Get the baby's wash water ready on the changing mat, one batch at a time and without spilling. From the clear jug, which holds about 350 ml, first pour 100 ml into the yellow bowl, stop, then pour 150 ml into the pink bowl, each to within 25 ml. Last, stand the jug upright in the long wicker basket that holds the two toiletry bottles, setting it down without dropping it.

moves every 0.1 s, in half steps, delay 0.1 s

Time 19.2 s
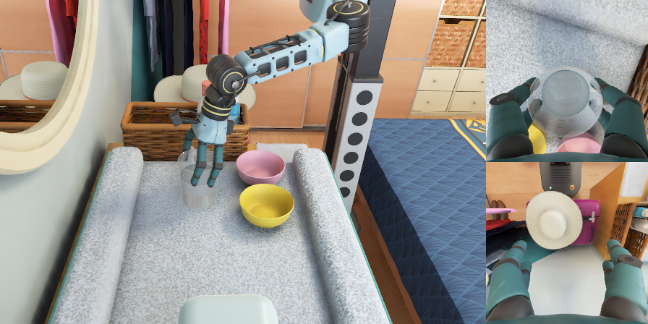C535 R483569595500600500505500400112t519434631i519566631m481566631r481434631e505526667 L480641446474596491468500595072t520541631i519453632m481452632r481544631e560572488

L502478501
L502464501
L506448502500502500500
L512432501500504497500
L525428496501510496500
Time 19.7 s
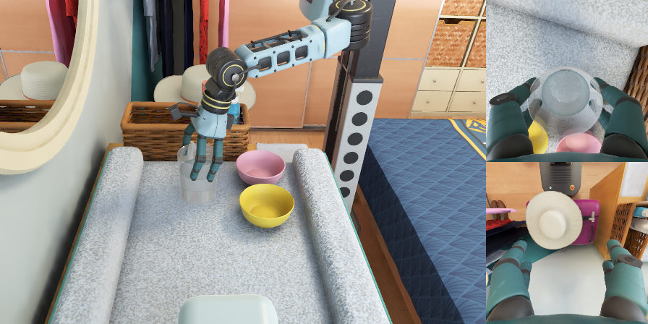C535 R483569594500600500505500400112t519434631i519566631m481566631r481434631e505526668 L480636446474596491468500595072t520541631i519453632m481452632r481544631e561571488

L541434491501516491500
L561442480503526485500
L582454473505536479500
L599464466504544474500
L610474461502550470500
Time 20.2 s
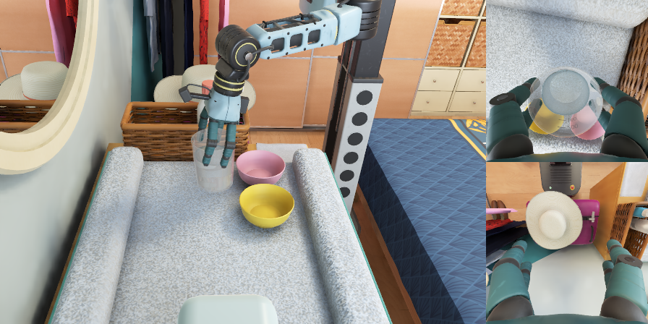C535 R483569594500600500505500400112t519434631i519566631m481566631r481434631e505526668 L490625442481598497483500599072t520541631i519453631m481452632r481543631e564565487

L617482458500554466500
L621490456498556462500
L621496456495554459500
L617502458491554459500
L606506463489548460500
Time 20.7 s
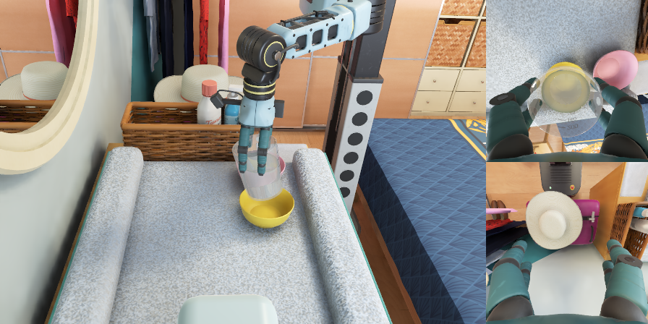C535 R483569594500600500505500400112t519434631i519566631m481566631r481434631e505526668 L513623433504600499520500598072t520541631i519453631m481452632r481543631e566562487

L591508470487542463500
L570508479489532467500
L549506486489522475500
L530504492491514481500i501552487m501555485r501446481
L516500499494508488500i501552487m501555485r501446481
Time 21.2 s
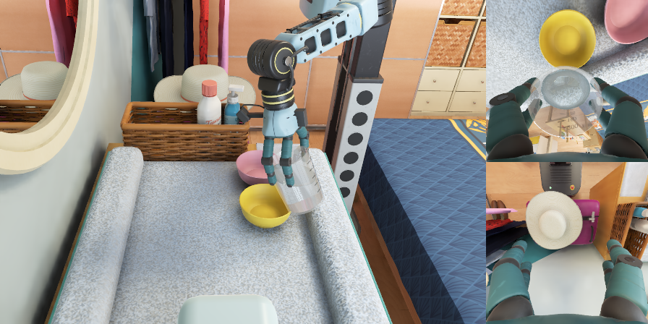C535 R483569594500600500505500400112t519434631i519566631m481566631r481434631e505526668 L528625427525596488543500590072t520541631i519453631m481452632r481543631e569559487

L508498503496502492500i501552487m501555485r501446481
Li501552487m501555485r501446481
Li502552487m501555485r501446481
L505496504498500499500i502552487m502555485r501446481
Li502552487m502555485r502446481
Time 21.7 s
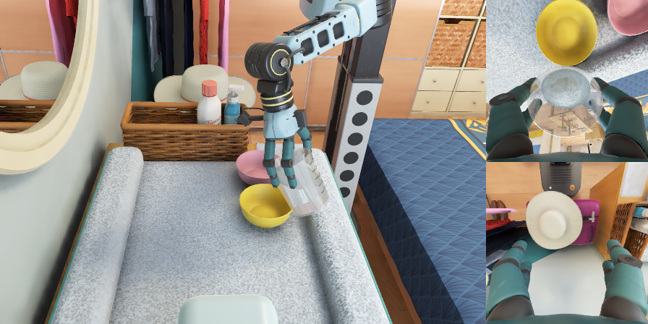C535 R483569594500600500505500400112t519434631i519566631m481566631r481434631e505526668 L529626427529595486545500589072t520541631i519453631m481452632r481543631e569559487

Li502552487m502555485r502446481
Li502552487m502555485r502446481
Li502552487m502555485r502446481
Li502552487m502555485r502446481
Li502552487m502555485r502446481
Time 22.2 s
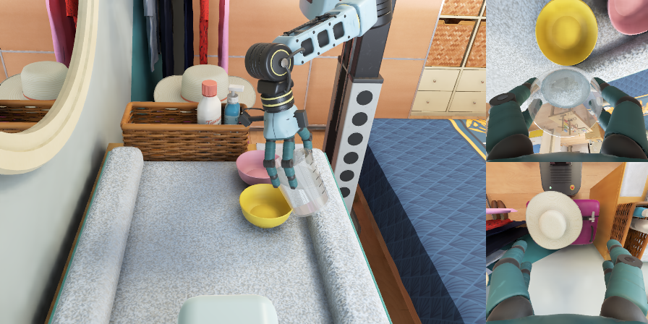C535 R483569594500600500505500400112t519434631i519566631m481566631r481434631e505526668 L530626427529595485545500589072t520541631i519453631m481452632r481543631e569559487

Li502552487m502555485r502446481
Li502552487m502555485r502446481
L501498506498500496500i502552487m502555485r502446481
L499510509492500484500i502552487m502555485r502446481
L496524512484500471500i502552487m502555485r502446481
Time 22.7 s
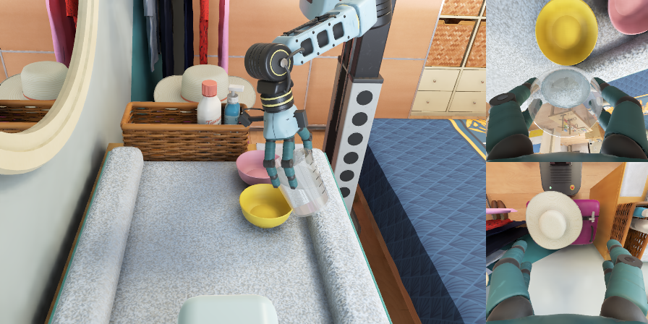C535 R483569594500600500505500400112t519434631i519566631m481566631r481434631e505526668 L530626427530594485545500589072t520541631i519453631m481452632r481543631e569559487

L495528514478500459500i502552487m502555485r502446481
L492520511476500455500i502552486m502555484r502446480
L493508510480500463500i503552486m502555484r502446480
L496500509486500475500i503552486m503555484r502446480
L499498509490500483500t498466492i503552487m503555485r502446481
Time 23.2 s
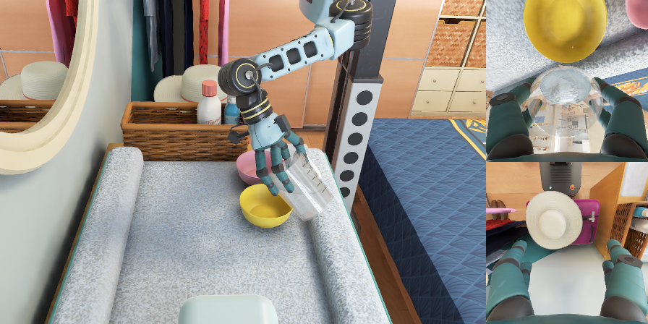C535 R483569594500600500505500400112t519434631i519566631m481566631r481434631e505526668 L529630428552581474545500589071t520541631i519453631m481452632r481543631e561571488

L500498507494500488500i503552487m503555485r502446481
L501498506493500490500i503552487m503555485r503446481
L501498506494500491500i503552487m503555485r503446481
L501498506494500491500i503552487m503555485r503446481
L501500506494500491500i503552487m503555485r503446481
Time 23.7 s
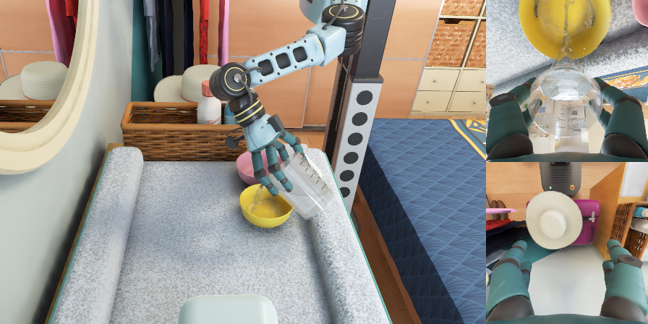C535 R483569594500600500505500400112t519434631i519566631m481566631r481434631e505526668 L528631428558576471545500589071t520541631i519453631m481452632r481543631e558574489

L501500506494500491500i503552487m503555485r503446481
L501500506494500491500i503552487m503555485r503446481
L501500506495500489500i503552487m503555485r503446481
L498498506495502489500i503552486m503555484r503446480
L499498504495502489500i503552486m503555484r503446480
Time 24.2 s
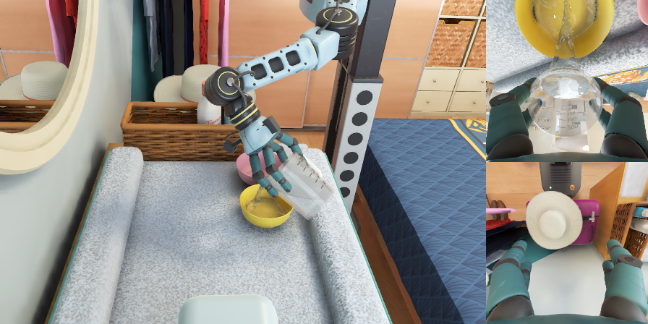C535 R483569594500600500505500400112t519434631i519566631m481566631r481434631e505526668 L528631428563571469545500589071t520541631i519453631m481452632r481543631e555577490

Li503552487m503555484r503446481
L505494504503500507500i503552487m503555484r503446481
L512488501511500523500i503552487m503555485r503446481
L516484499517500537500i503552486m503555484r503446480
L516482499521500542500i504552486m503555484r503446480
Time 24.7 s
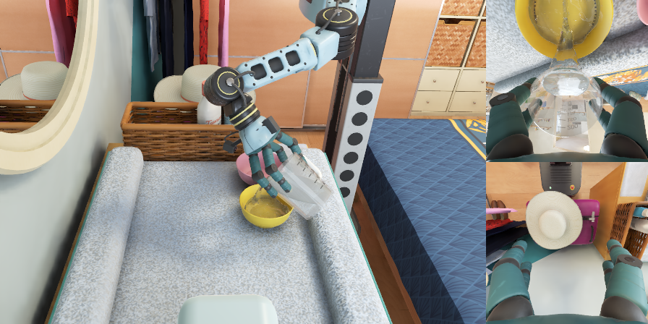C535 R483569594500600500505500400112t519434631i519566631m481566631r481434631e505526668 L528631428560574469545500589071t520541631i519453631m481452632r481543631e555577490

L510480503515498533500i504552486m503555484r503446480
L505478511510498520500i504551487m504555484r503446481
L500476530505496511500i504551487m504555484r503447481
L501476550504494505500i504551487m504555484r503447481
L501480577502490504500i504551486m504555484r503446480
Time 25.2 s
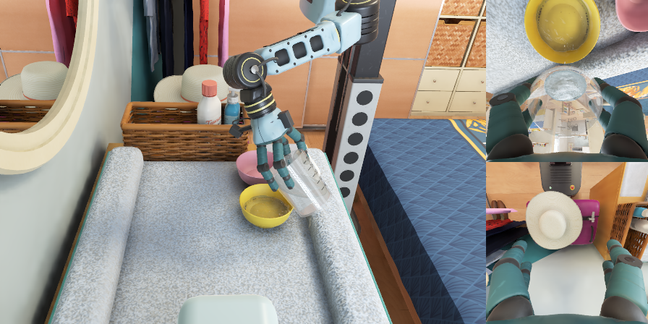C535 R483569594500600500505500400112t519434631i519566631m481566631r481434631e505526668 L529628430546586477545500590071t520541631i519453631m481452632r481543631e564567487

L503484601503486502500i504551486m504555484r504446480
L502490620502484501500i504551487m504555484r504447481
L503494628501482498500i504551487m504555484r504447481
L501500624501482498500i504551487m504555484r504447481
L501504612501484496500i504551487m504555484r504446481
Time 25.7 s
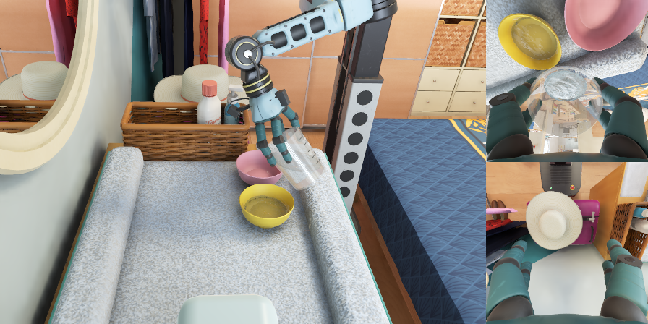C535 R483569595500600500505500400112t519434631i519566631m481566631r481434631e505526668 L528627450546587481536501593071t520541631i519453631m481452632r481543631e570555487

L499508586499486494500i504551487m504555484r504446481
L500512562500490493500i504551487m504555484r504447481
L500512537500494493500i504551487m504555484r504447481
L500510520499498494500i504551487m504555484r504447481
Li504551487m504555484r504446481
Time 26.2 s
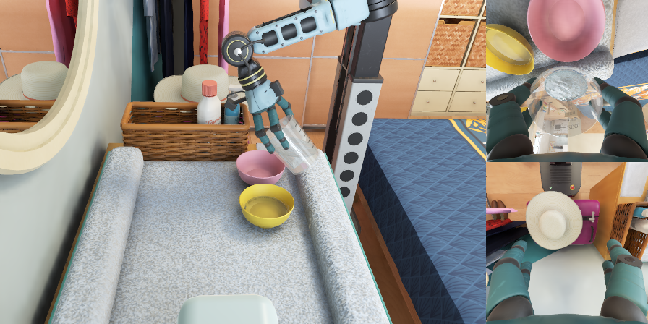C535 R483569594500600500505500400112t519434631i519566631m481566631r481434631e505526667 L527629464551585484529500596071t520541631i519453631m481452632r481543631e570555487

L501500506i504551487m504555484r504446480
L502498504i504551487m504555484r504446481
Li505551487m504555484r504447481
Li505551487m504554484r504447481
Li505551487m505554484r504446481
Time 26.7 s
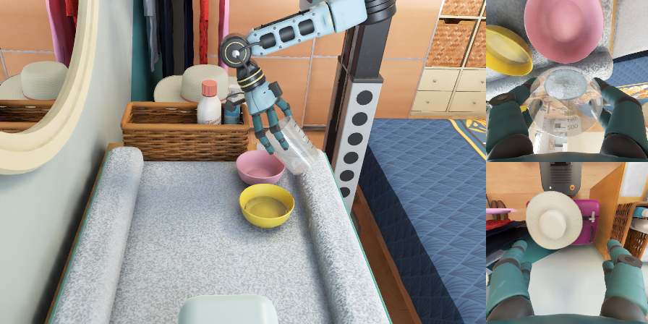C535 R483569595500600500505500400112t519434631i519566631m481566631r481434631e505526668 L527630465552584484529500596071t520541631i519453631m481452632r481543631e570556487

Li505551487m505554484r504446480
Li505551487m505554484r504447481
Li505551487m505554484r504447481
Li505551487m505554484r504447481
L502496501498500496500i505551487m505554484r504446481
